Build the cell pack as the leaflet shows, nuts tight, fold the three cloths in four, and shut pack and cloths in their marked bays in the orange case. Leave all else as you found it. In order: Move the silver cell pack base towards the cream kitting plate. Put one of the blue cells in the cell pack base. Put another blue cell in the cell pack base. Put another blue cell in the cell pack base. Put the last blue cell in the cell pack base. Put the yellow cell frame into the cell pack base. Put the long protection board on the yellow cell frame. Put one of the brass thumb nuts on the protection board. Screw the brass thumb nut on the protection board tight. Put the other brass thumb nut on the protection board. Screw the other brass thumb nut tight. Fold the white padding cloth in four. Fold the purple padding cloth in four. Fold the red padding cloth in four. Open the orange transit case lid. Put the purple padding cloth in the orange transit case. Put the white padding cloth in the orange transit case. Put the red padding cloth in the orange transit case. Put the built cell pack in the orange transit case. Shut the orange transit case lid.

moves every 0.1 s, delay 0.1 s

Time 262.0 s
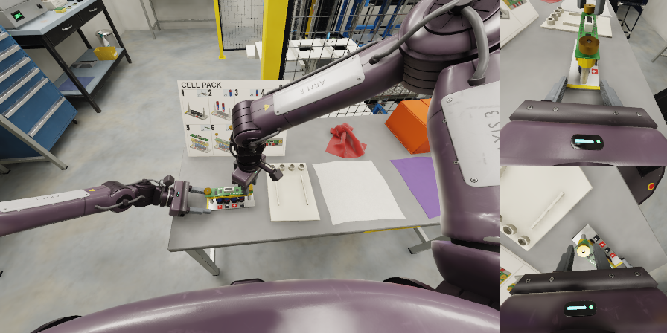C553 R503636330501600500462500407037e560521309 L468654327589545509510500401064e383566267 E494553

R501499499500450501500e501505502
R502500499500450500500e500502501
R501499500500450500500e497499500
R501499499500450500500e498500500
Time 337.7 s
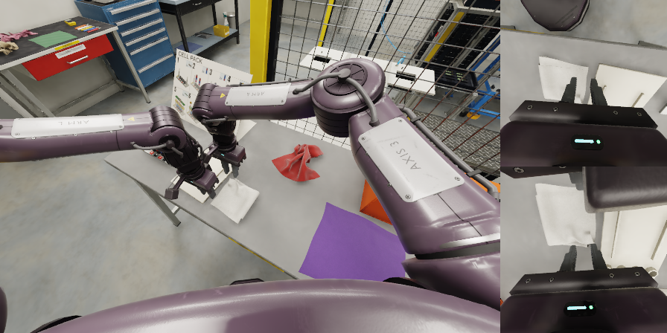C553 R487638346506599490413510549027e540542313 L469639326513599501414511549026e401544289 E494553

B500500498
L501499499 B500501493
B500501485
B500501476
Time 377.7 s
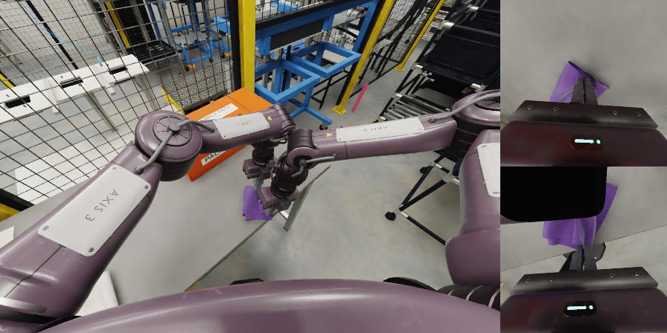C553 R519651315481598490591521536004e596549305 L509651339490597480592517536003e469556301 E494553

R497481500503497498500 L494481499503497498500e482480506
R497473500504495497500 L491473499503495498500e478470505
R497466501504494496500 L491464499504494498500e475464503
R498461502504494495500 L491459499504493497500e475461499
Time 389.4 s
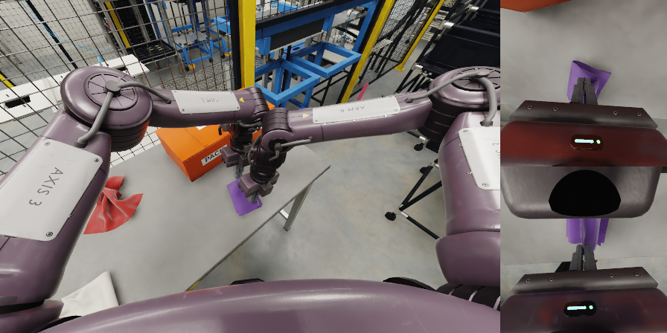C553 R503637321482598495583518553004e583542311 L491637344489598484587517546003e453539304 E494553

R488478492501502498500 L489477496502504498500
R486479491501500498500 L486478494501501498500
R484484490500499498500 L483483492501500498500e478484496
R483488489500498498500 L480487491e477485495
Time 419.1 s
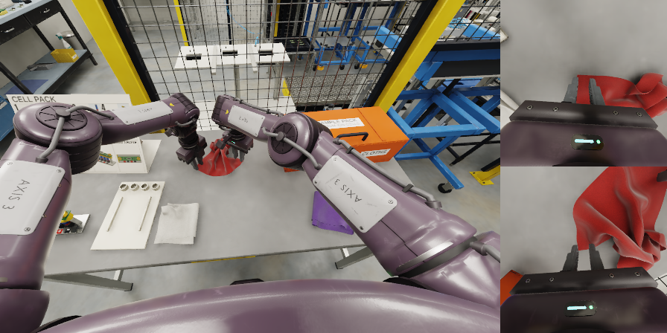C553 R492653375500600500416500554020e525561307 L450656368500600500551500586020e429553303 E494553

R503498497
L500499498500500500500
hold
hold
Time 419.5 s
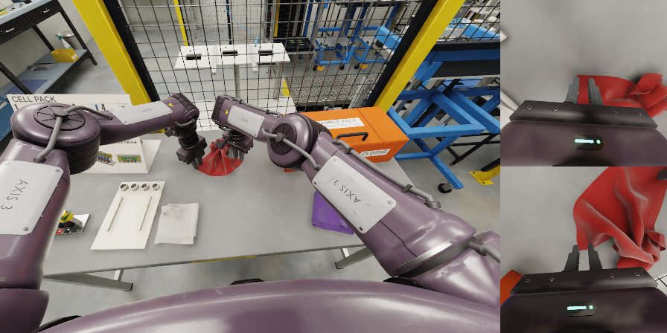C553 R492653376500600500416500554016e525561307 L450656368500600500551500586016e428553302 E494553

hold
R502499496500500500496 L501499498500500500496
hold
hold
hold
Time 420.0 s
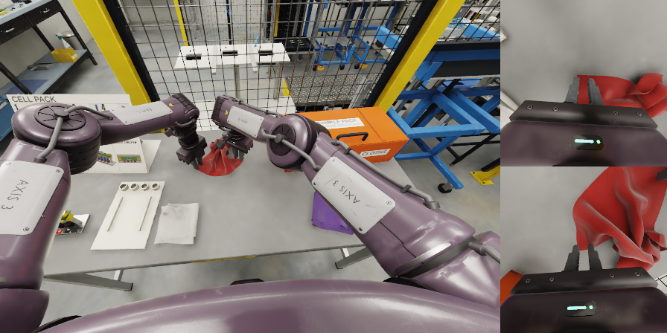C553 R492653376500600500416500554016e525561307 L450656368500600500551500586016e428553303 E494553

hold
hold
R503498496500500501488 L501499498500500500488
hold
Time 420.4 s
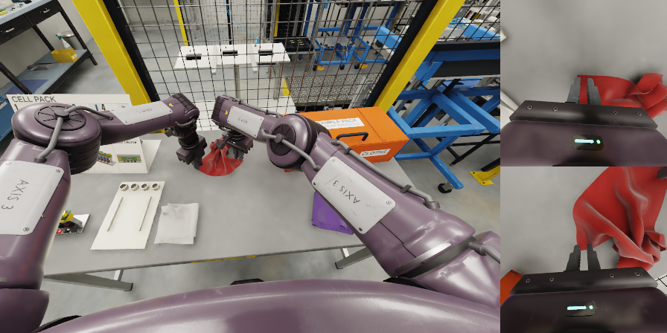C553 R492653375500600500416500554006e525561307 L450656368500600500551500586005e428553302 E494553

hold
R502499497
hold
hold
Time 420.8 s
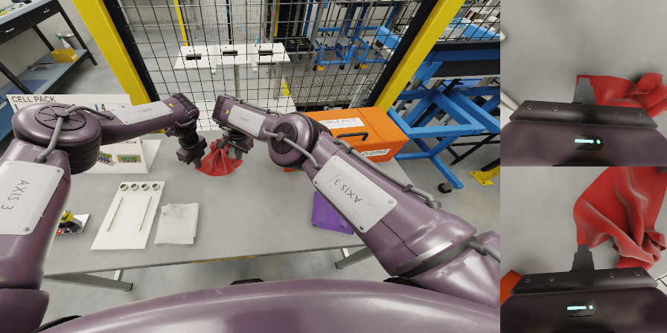C553 R492653376500600500416500554000e526561307 L450656368501600500551500586000e428553302 E494553

L500498498
hold
hold
hold
R502499495 L500499497
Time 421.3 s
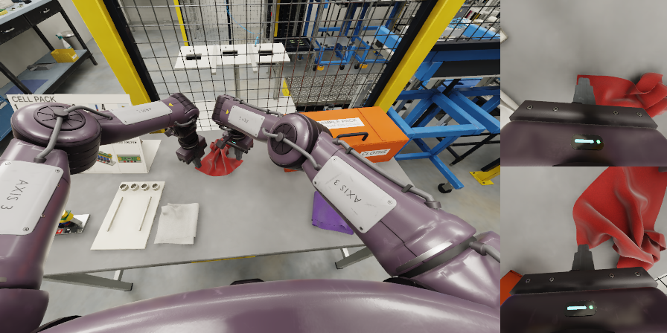C553 R492653376500600500416500554000e525561307 L450656368501600500551500586000e428553302 E494553

R502499493 L500499495 B503499500
R501498490 L499499492 B506497501
R500499488 L498500490 B509496501
R500500487 L498500489 B511495501
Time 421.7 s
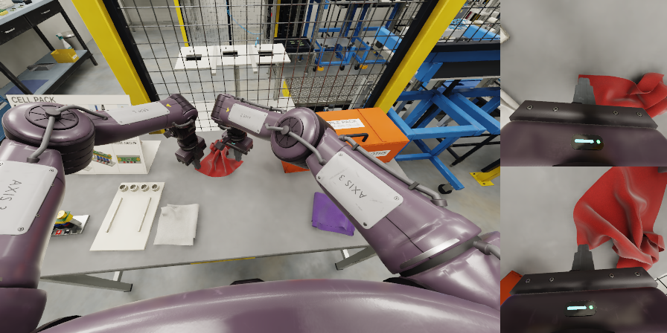C553 R491653374499600500416500554000e527559308 L449656366501600500551500586000e426553302 E494553

R500499486 L498499488 B512495500
R499499485 L497499487 B512494501
R499498485 L498498486 B511495501
R499498487 L498498488 B510495501
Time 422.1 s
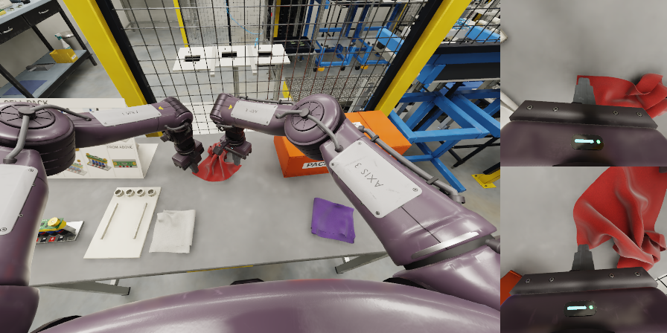C553 R490653368499600500416500554000e532555310 L448656361501600500551500586000e420551299 E494553

R500499489 L498499490 B508496500
R500499492 L499499493 B505498500
L500499496
R501499496
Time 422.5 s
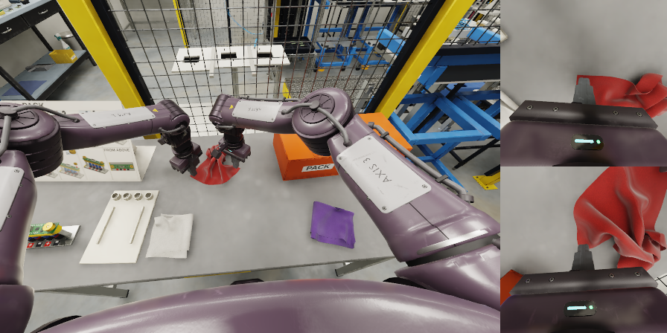C553 R489653365499600500416500554000e535553311 L447656357501600500551500586000e416550298 E494553

hold
hold
hold
R502499499500500500510 L501499499500500500510
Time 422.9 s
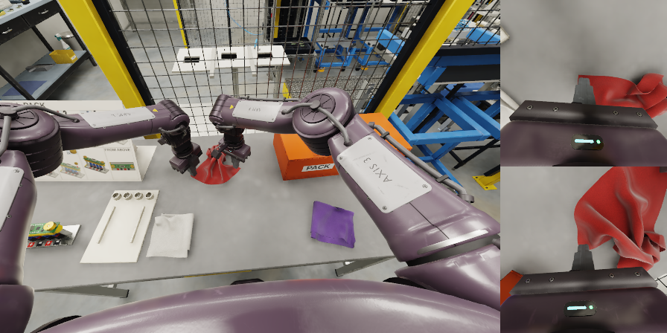C553 R489653365500600500416500554000e536553312 L447656358501600500551500586000e416550299 E494553

R501499498500500500506 L501499499500500500506
R501499498
hold
R502499498500500500506 L501499498500500500507
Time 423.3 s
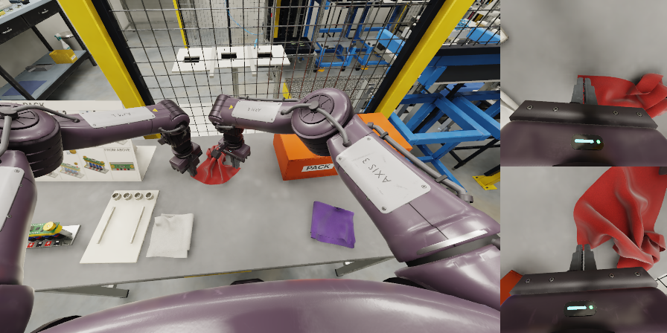C553 R489653365500600500416500554010e535553312 L447656358501600500551500586002e416550298 E494553

R502500498 L501498499
R502500499500500500507 L501498499500500500515
R502501499
R502501499501500500509 L502498499500500501509
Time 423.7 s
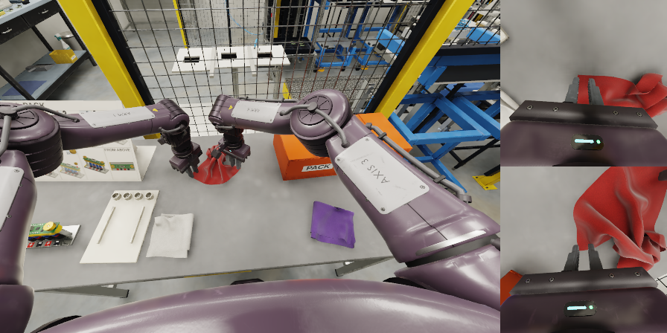C553 R489653365500600499416500554017e535554312 L447655358501600500551500586017e416550298 E494553

R502501499 L502498500
R502501499500500500507 L502498500500500500507
R502502499 L501499499
R502502499500500500503 L500500499500500500503
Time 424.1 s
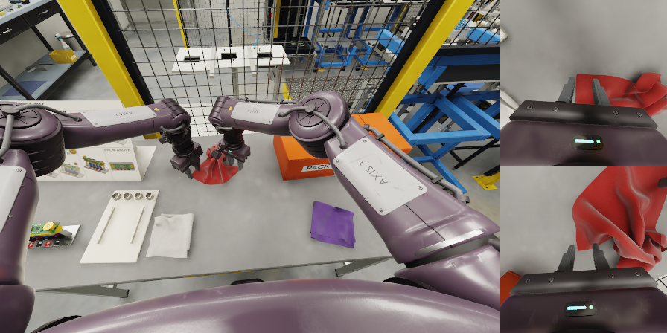C553 R489654366500600500416500554033e534554311 L447655358500600500551500586033e417550299 E494553

R502503499 L500502499
R502504499 L501503499
R502505498 L501504499
R502506497 L501504499
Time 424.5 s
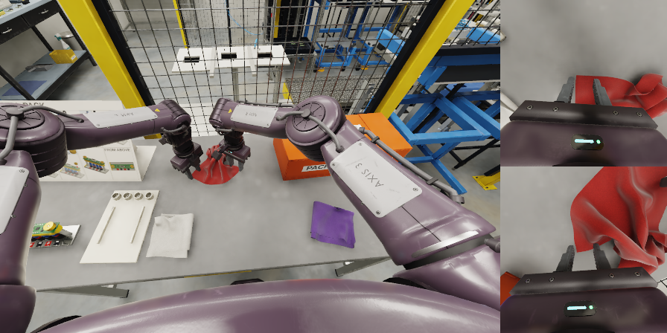C553 R489656366500600500416500554036e533556311 L447656359500600500551500586036e418551299 E494553

R502504498 L501503498
R502502498 L501502498
hold
hold
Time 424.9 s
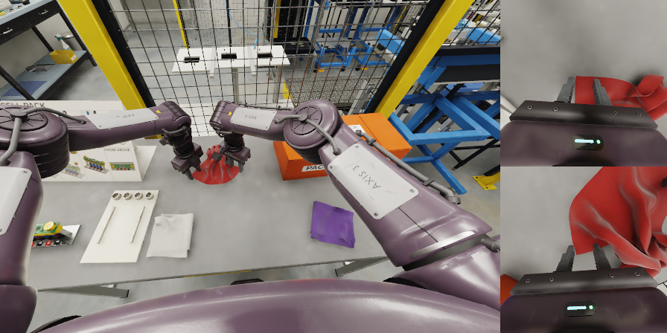C553 R489657367500600500416500554036e533558311 L447657359500600500551500586036e418552300 E494553

R502501498500500500494 L501502498500501501496
hold
hold
hold
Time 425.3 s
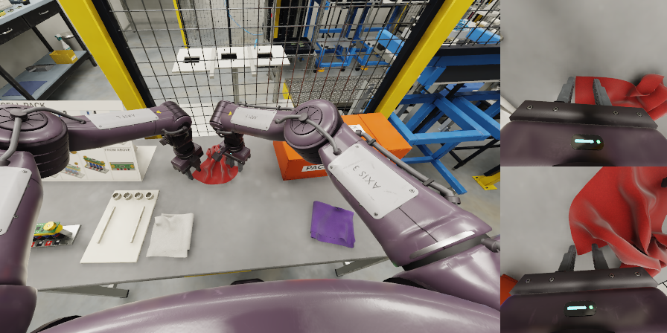C553 R489657367500600500416500554031e533558311 L447657359500600501551499586032e418552300 E494553

L501502498499500500500
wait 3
R502501498500500500497 L501502497499500500495
hold
L501502497500500500494
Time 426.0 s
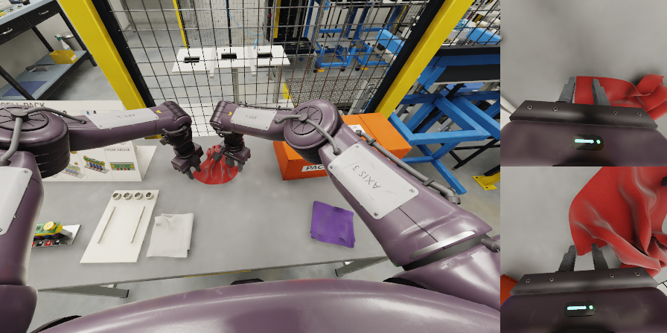C553 R489657367500600500416500554030e533558311 L447657359500600500551500586032e418552300 E494553

hold
hold
hold
R502501497500500500495 L500502498499500501497
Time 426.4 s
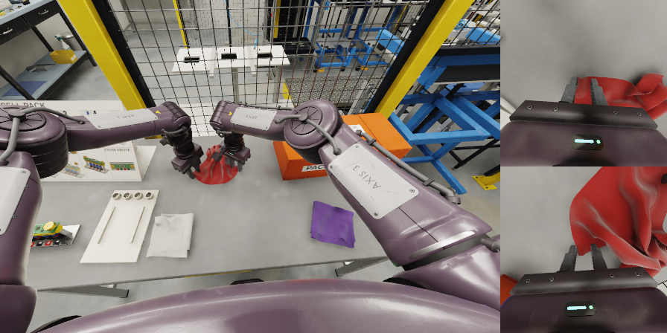C553 R489657367500600500416499554028e533558311 L447657359500600501551499586026e417552299 E494553

hold
hold
hold
R502501498500500499497 L500502498499500500495
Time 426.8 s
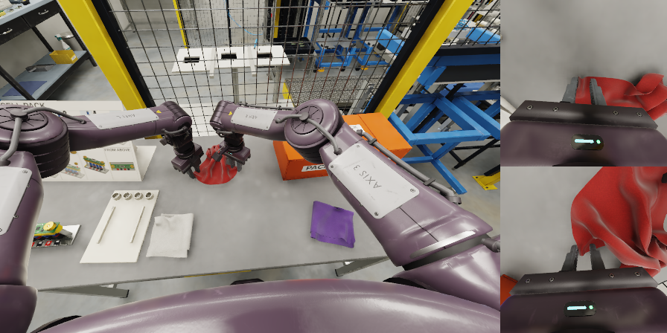C553 R489657367499600500416499554023e533557311 L447657359500600501551499586023e418552300 E494553

hold
R502501498500500500500 L500502497
hold
R502501498500500500495 L500502497500500500496
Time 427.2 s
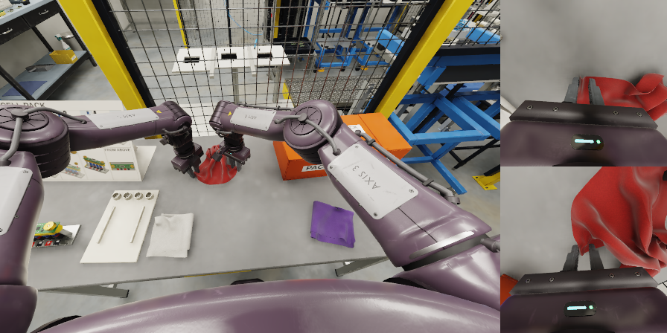C553 R489657367500600500416500554020e532558311 L447657359500600500551500586019e418552300 E494553

hold
hold
hold
R502501497500500500496 L500502498499500501496
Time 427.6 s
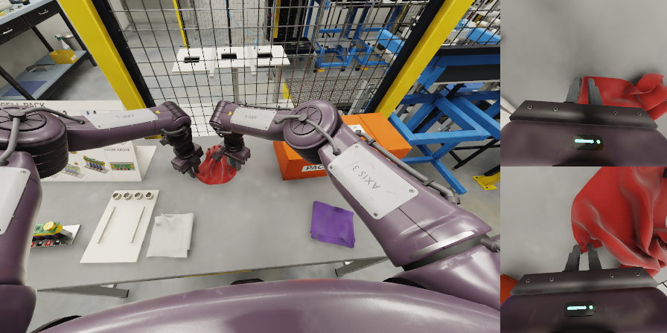C553 R489657367500600500416500554015e532558311 L447657359501600501551499586015e417552299 E494553

hold
hold
hold
R502501498500500500494 L500502498500500500494
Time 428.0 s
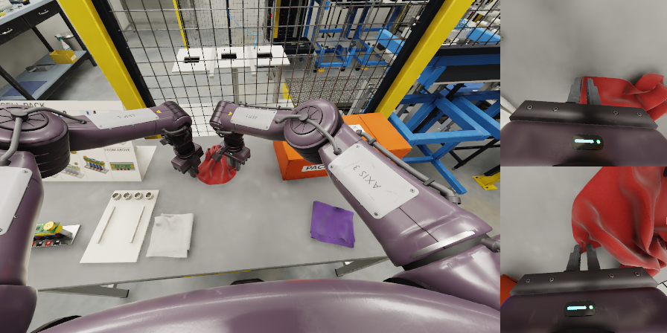C553 R489657367500600500416499554012e533558311 L447657359500600500551500586011e418552300 E494553

R502501498500500500494 L501502498500500500494
L501502498
hold
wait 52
R503499497500502500500 L501499498499498500500
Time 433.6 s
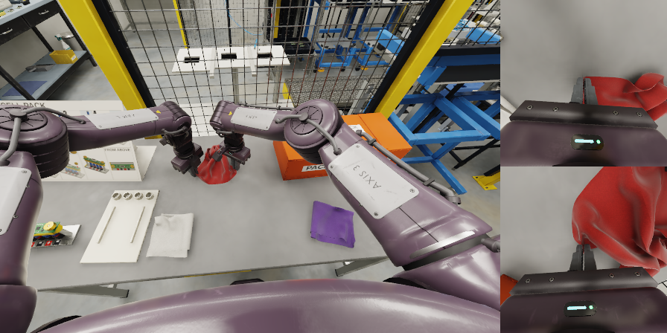C553 R489657367500600500416499554003e533558311 L447657359500600501551500586003e418552300 E494553

R504496496500504500500 L501495497499496500500
R505491495500507500500 L502488496500493500500
R506487493500510500500 L502481494500491500500
R508483492500513500500 L501476493500488500500
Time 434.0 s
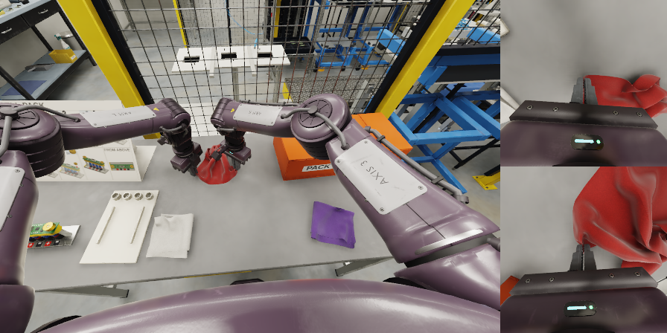C553 R491654365500600500422500562003e537554312 L448653357500600500543500590003e416550298 E494553

R508480491500514500500 L502472492500487500500
R509479491499515500500 L503470491500487500500
R510477490499515500500 L505468490500488500500
R510474489500514500500 L506466488500489501500
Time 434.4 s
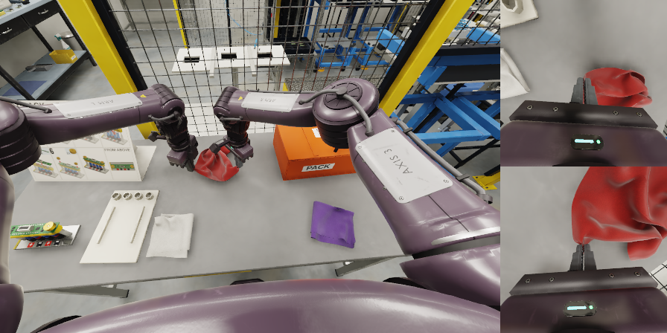C553 R493646362500600500436500577003e544550314 L448642355500600500526500597003e411546296 E494553

R511471487500514500500 L507464486500490501500e497479495
R513468486500514500500e519481500 L507464485499490500500e501471495
R513466485500514500500e517474498 L507464485499490500500e503469494
R513466485500514500500e515471496 L509465485500491500500e502473493
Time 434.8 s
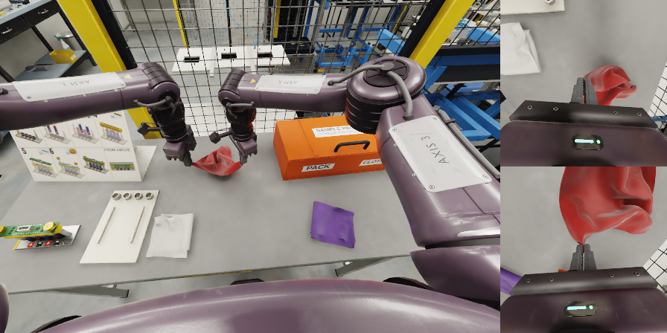C553 R498633357500600501454499589003e554543315 L451626349500600500510500599003e408536292 E494553

R513466485499514500500e513470493 L510466483500492500500e502474492
R513467484499513500500e514472492 L511469480499494500500e504472490
R514468483499511500500e515473491 L512470479499495500500e503476490
R515469480499509500500e516475489 L514472477500496500500e502480490
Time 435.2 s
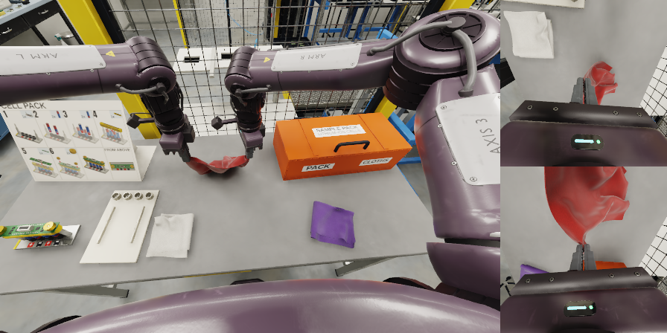C553 R504617350500600500475500597003e565526311 L455610341500600500498500600003e408520286 E494553

R516471479500507500500e517475487 L515473476500497500500e503479489
R517473477500505500500e518476486 L515473475499498500500e505478489
R518473475500504500500e519479486 L515473475499498500500e506477488
R518473475499504500500e518479483 L515475475500497500500e504481488
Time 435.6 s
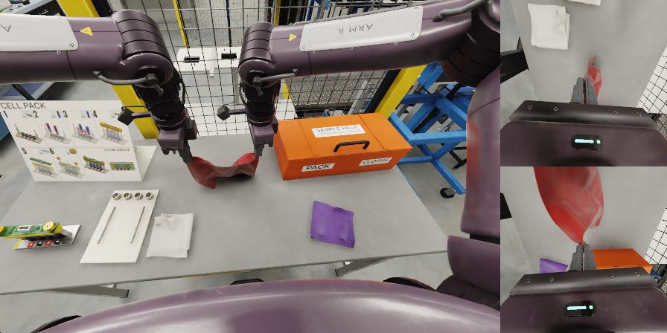C553 R511604340500600501484499599003e575515304 L462598330500600500494500600003e409510280 E494553

R517474476499503500500e517480482 L514476475e504482487
R516475476500503499500e517483482 L512481473500499500500e503483486
R516476475500503499500e516481479 L510486471499499500500e499489487
R513480473499503500500e515485481 L506492469e494496490
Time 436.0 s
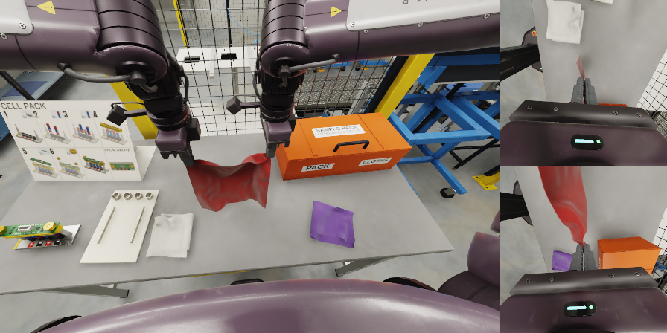C553 R517595331500600501488499599003e581508298 L466591320500600501492499600003e409504275 E494553

R511485471e516492485 L504496468e491499491
R507491470500501500500 L503499468e491500491
R505496469e510495488 L503499467
R504498467e508491486 L504499467
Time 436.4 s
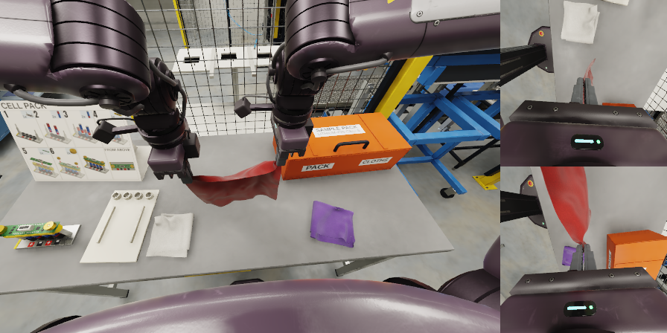C553 R521589319500600501491499600003e589503290 L468589307500600500491500600003e405503270 E494553

R503499466e508494489 L503500467
R503500467e509499492 L503500470
R503500468499500500500 L503500475
R503500471 L502499483
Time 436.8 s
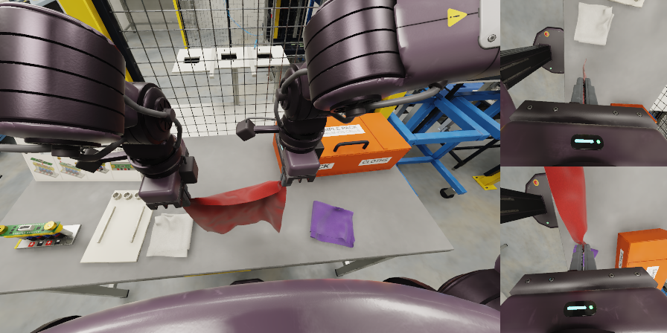C553 R523589305500600501491499600003e593501285 L470589294500600500491500600003e401503266 E494553

R503500475 L501499490
R502499482 L501500495
R501499488
hold
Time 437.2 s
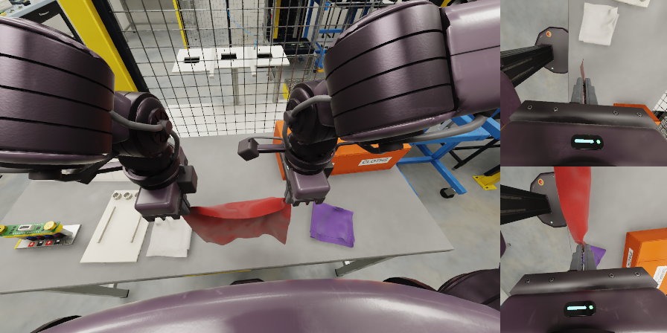C553 R524589296500600500491500600003e597502283 L470589290500600500491500600003e400503265 E494553

R500500497
hold
hold
hold
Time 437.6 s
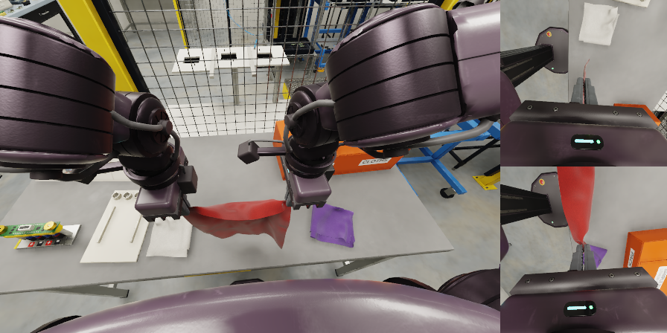C553 R524589294500600500491500600003e597502282 L470589290500600500491500600003e400503265 E494553

hold
R499500500
R498500501
hold
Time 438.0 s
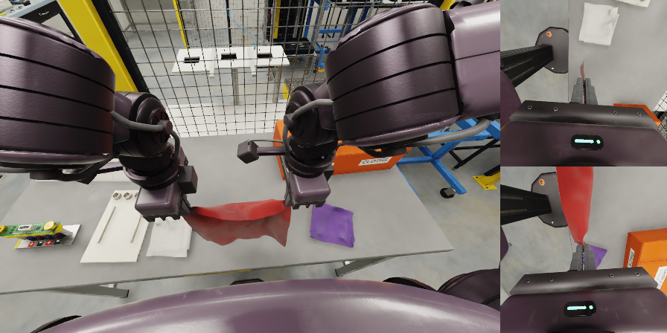C553 R523589295500600500491500600003e597502283 L470589290500600500491500600003e400503265 E494553

hold
R500499499
L500500499
hold
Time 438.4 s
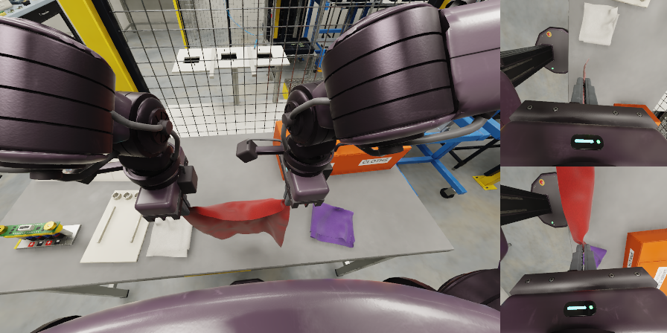C553 R523589295500600500491500600003e596502283 L470589290500600500491500600003e400503265 E494553

hold
hold
hold
hold
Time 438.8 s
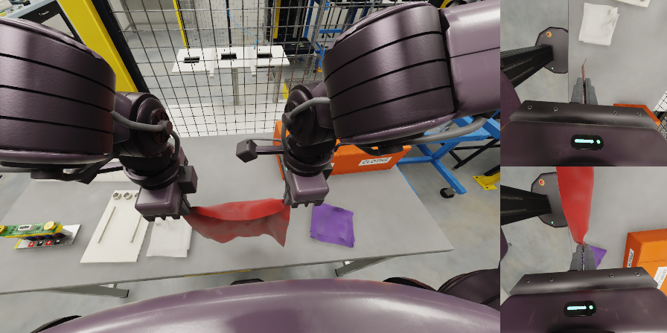C553 R523589295500600500491500600003e596502283 L470589290500600500491500600003e400503265 E494553

hold
hold
hold
hold
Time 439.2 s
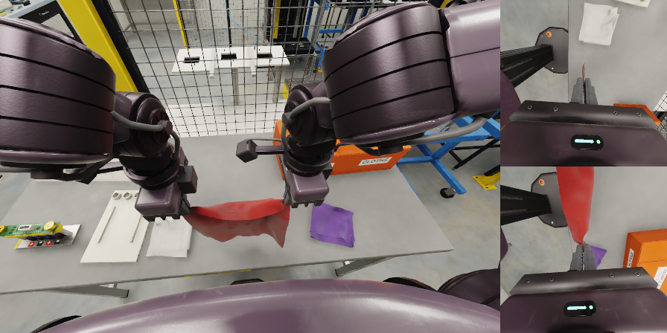C553 R523589295500600500491500600003e596502283 L470589290500600500491500600003e400503265 E494553

hold
hold
hold
hold
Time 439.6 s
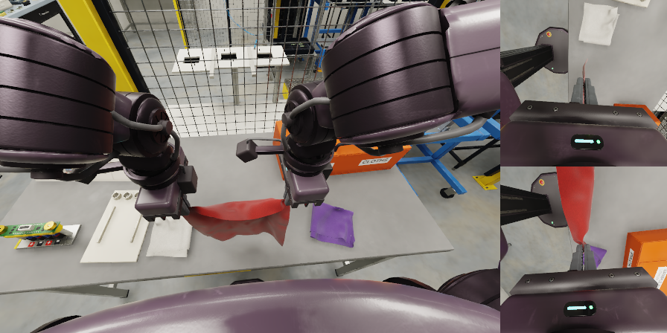C553 R523589295500600500491500600003e596502283 L470589290500600500491500600003e400503265 E494553

hold
hold
hold
hold
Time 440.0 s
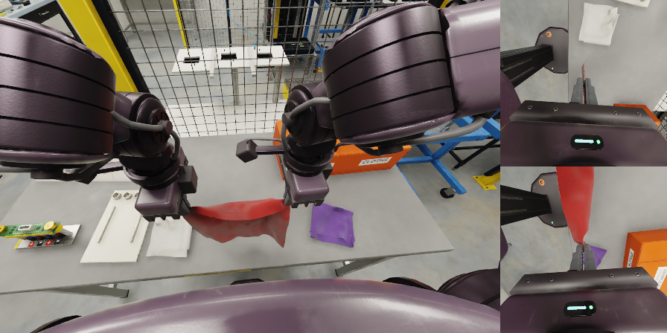C553 R523589295500600500491500600003e596502283 L470589290500600500491500600003e400503265 E494553

hold
hold
hold
hold
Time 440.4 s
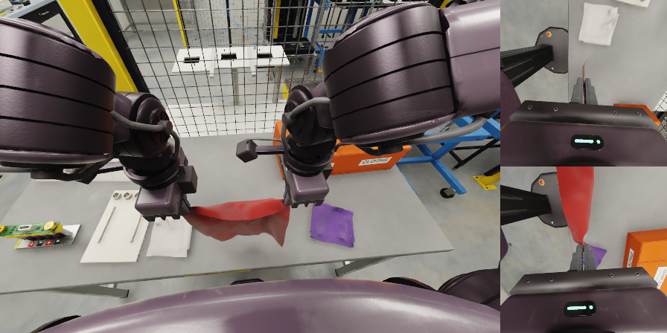C553 R523589295500600500491500600003e596502283 L470589290500600500491500600003e400503265 E494553

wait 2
R500502498 L500501497
R501505496 L499504496
R502510494 L498510495
R503513494 L498514493
